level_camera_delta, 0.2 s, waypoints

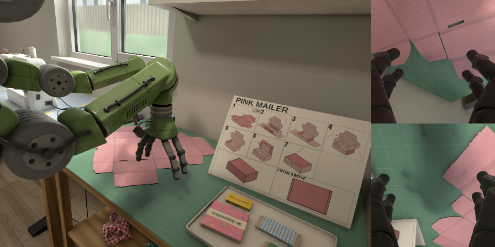R -43 326 557, 4 100 1, -80 3 60, 126, tips 18 -74 147, 18 74 147, -18 74 147, -18 -74 147. L -142 339 957, 21 96 17, -97 19 15, 100, tips 18 58 146, 18 -58 147, -18 -58 147, -18 58 147. Base. Camera 417, 3 33 94, 100 -9 0

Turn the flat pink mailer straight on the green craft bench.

R462513510504500497500t500500500i500500500m500500500r500500500 L520507528502501499501t500501501i500500500m500500500r500500500 B500500500
